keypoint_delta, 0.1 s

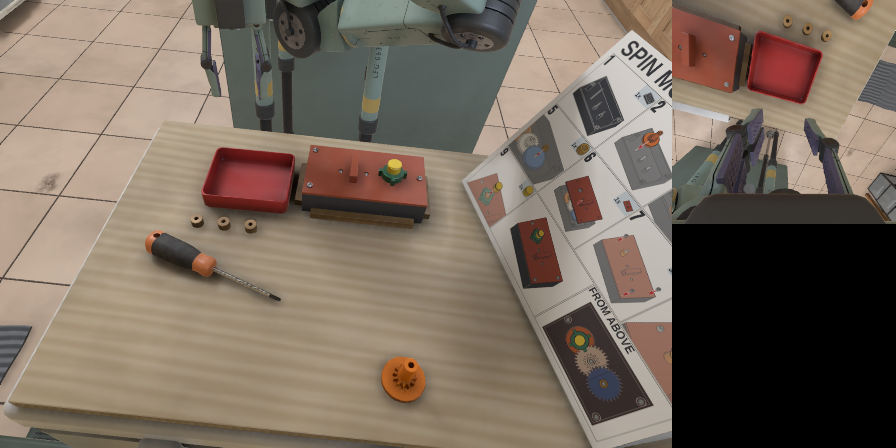R -116 346 536, -1 100 0, -98 -1 -21, 52. Base. Camera 516, 5 78 63, 100 -7 0

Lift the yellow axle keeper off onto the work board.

R551505486480499501523501499
